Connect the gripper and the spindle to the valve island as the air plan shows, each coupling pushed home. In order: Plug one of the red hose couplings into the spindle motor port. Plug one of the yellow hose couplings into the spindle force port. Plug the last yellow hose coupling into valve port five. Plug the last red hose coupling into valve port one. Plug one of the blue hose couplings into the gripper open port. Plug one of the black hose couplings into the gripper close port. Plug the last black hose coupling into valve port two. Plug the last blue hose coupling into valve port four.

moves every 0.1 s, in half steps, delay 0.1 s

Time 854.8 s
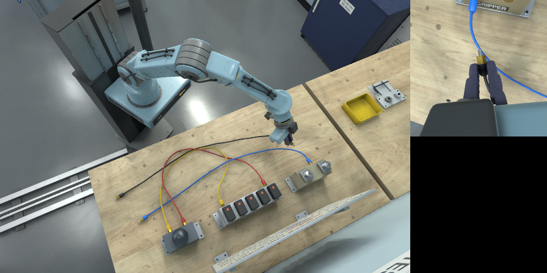C564 R587723350542583463433500425012e496641378

R521500440500538500500e535542500
R521500443500536500500
R516502455500530500500
R510500469499522499500
R503500486499512499500
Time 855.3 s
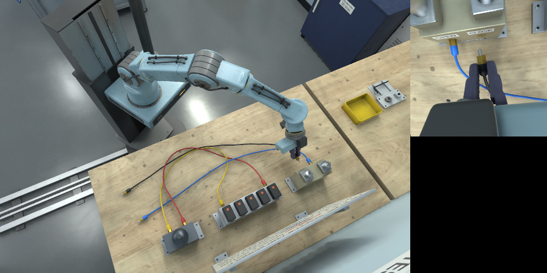C564 R592723336527583451412500452012e504652378

hold
hold
hold
R501512499
R501526499497500500500
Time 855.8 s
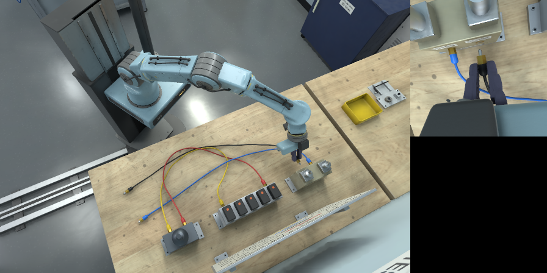C564 R593723334525583450410500457012e506654379

R503534497496500498500
R503530494496500498500
R503524489
R505516490
R506506489
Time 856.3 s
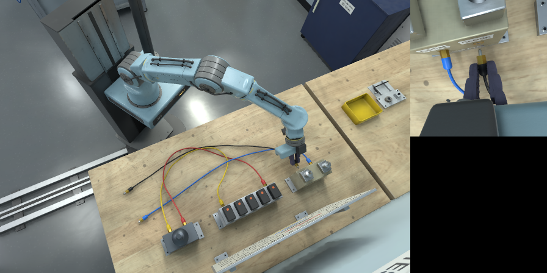C564 R594731332525581447410500457012e509658378

R505502487
R505502487
R505500487
R506500486
R508500482
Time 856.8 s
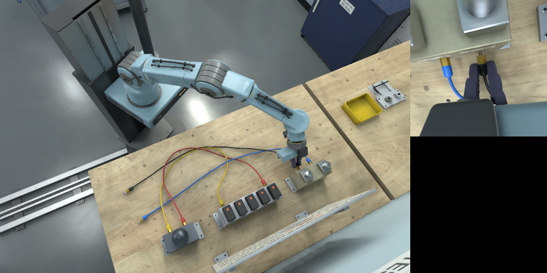C564 R595731330525582448410500457012e509660377

R508500482
R508500482
hold
hold
R503500494
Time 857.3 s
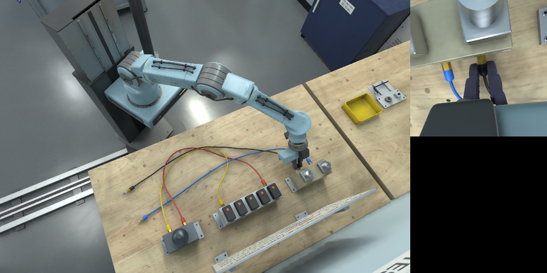C564 R596731328524582448410500457012e510663376

R500500500497500497515
R499500501499500499510
hold
R500500500
R499498501
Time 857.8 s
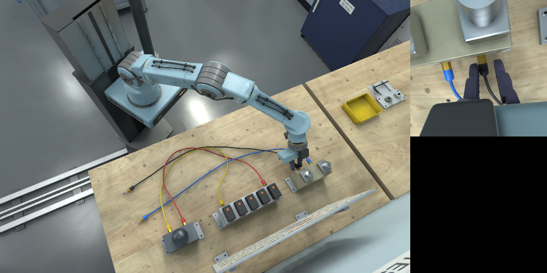C564 R595731328525582448410500457022e510662377

R497490506
R494478511500504500500
R480466516500512500500
R460460518500518500500
R436460510500520500500e464436511
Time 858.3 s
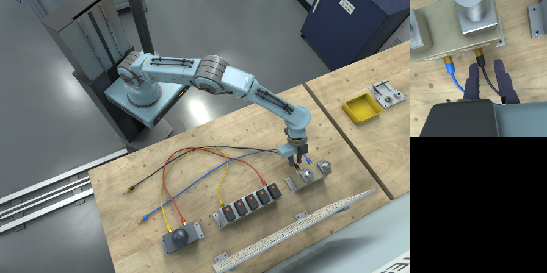C564 R591725332521581446407500464022e507654380

R416466504500520500500e452430507
R404480493501522501500
R397492486503522500500
R393500479503522500500
R393502479501522501500
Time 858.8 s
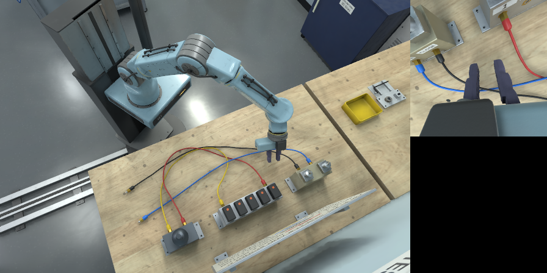C564 R567720330511582444402501482022e496640381

R395504480501522501500
R390502479500522500500
R392502477500522500500
R393502479501524501500
R393504479503524500500e454472494
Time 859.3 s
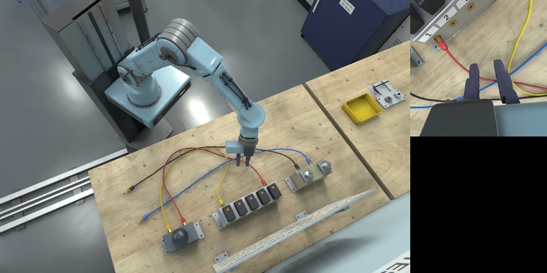C564 R538721324499582443400501503022e484628382

R395502480503522500500
R393502479501522501500
R395502480501522501500
R395502480500522500500
R393502479500522500500
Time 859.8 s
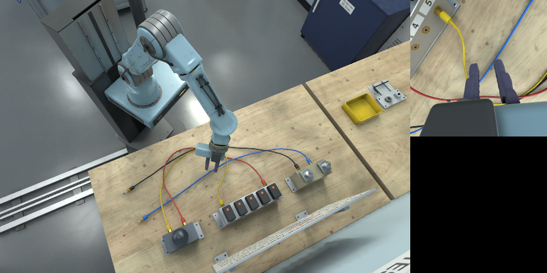C564 R505721318486583445403501526022e470620382

R395502480503522500500
R395502480503522500500
R395502480500522500500
R392504480501522501500
R395502480501522501500
